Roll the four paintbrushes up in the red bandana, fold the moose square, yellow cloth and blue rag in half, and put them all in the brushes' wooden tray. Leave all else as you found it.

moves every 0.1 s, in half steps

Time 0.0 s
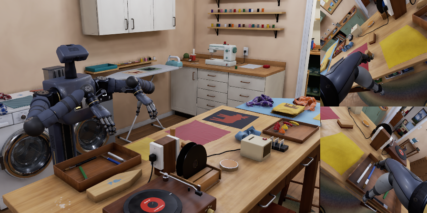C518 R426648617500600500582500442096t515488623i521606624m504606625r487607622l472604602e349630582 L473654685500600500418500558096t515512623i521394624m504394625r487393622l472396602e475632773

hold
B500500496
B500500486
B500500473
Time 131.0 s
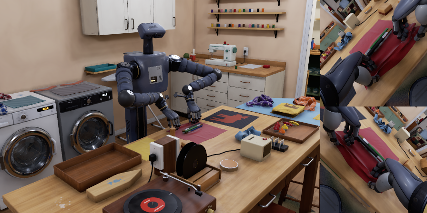C518 R517682706501600506588502453022t515528625i521565625m504565625r487566622l472568609e451616649 L548682733494600499456498590022t515472624i521435625m504435625r487434621l472432610e600618809

hold
Lm499499501
Rt500506499i500497500m500498501r500496500l500496500 Lt500496500i500504500m499503501r500503500l500505500
Ri500496500m500497501r500495500l500495500 Lt500495500m500504501r500504500
Rt500506500i500495500m500496501r500495500l500495500 Lt500495500i500505500m500504501r500504500l500506500
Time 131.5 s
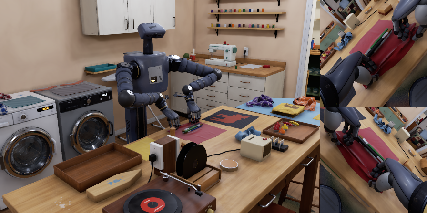C518 R517682706501600506588501453014t515533624i521562625m504561625r487562622l472564609e451616649 L548682733494600499456498590014t515468624i521439625m504439625r487437621l472437610e600618809

Ri500495500m500496501r500495500l500495500 Lt500495500i500505500m500504500r500504500l500506500
Rt500503500i500495500m500496501r500495500l500495500 Lt500496500i500505500m500504501r500504500l500506500
Rt500505500i500495500m500496501r500495500l500495500 Lt500495500i500505500m500504501r500504500l500506500
Rt500505500i500495500m500496501r500494500l500495500 Lt500495500i500505500m500504501r500504500l500506500
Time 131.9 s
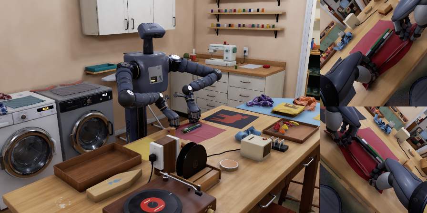C518 R517682706501600506588501453004t515537625i521556626m504555625r487556622l472558609e451616649 L548682733494600499456498590003t515463625i521445625m504445625r487442621l472445610e600618809

Rt500505500i500495500m500496501r500494500l500495500 Lt500495500i500505500m500504500r500504500l500506500
Rt500505500i500494500m500496501r500494500l501495500 Lt500495500i500505500m500504501r500505500l501506499
Rt500506500i500494499m500496500r500494500l501495500 Lt500494500i500506499m500504500r500505500
Rt500507499i500493498m500501500l500495500 Lt500492499i500506498m500505500r500505500
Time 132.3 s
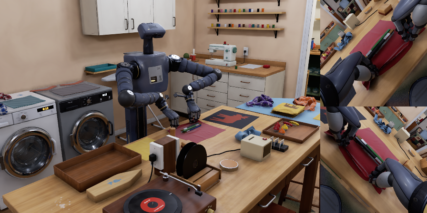C518 R517682706501600506588501453000t515539626i521553626m504552626r487548622l473551609e451616649 L548682733494600499456498590000t515461626i521447626m504449626r487448621l473451609e600618809

Rt500506499i500496499m500499500l500497500 Lt500494499i500505499m500501500r500506500
Rt501517493i499489496m500495498 Lt501482493i499512496m500504498
Rt503529486i498482492m500491496 Lt503470486i497518492m501507496
Rt505537479i497477489m501489494 Lt504461479i496523489m501510494
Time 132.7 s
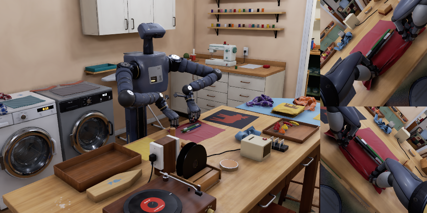C518 R517682706501600506588502453000t513541625i518553626m504552625r487547622l472549609e451616649 L548682733494600499456498590000t515460625i525451625m504450625r487453621l473451609e600618809

R498506500 Lt504461480
Rt506537480m501490495 Li494519491
Li495521490m501510495
hold
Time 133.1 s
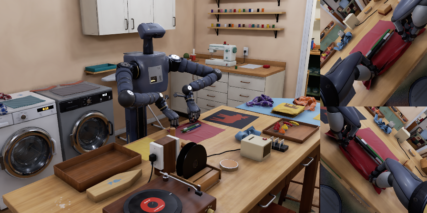C518 R517682706501600506588502453000t515541625i521552626m505552625r487547622l472549609e451616649 L548682733494600499456498590000t515459625i523450626m505450625r487453621l473451609e600618809

hold
R500502498 L504504500
R500498498 L504500500
R502492496 L504494498
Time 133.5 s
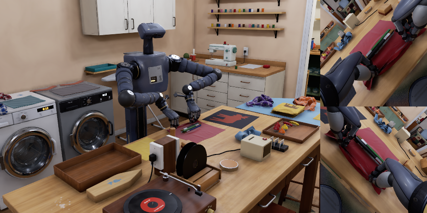C518 R517682706501600506588502453000t515541625i521552626m505552625r487547622l472549609e451616649 L548682733493600500456497590000t515459625i523450626m506450625r487453621l473451609e601618809

R502486494 L504490498
R504482494 L504486498
R504480494 L506482498
R504480492 L508482496
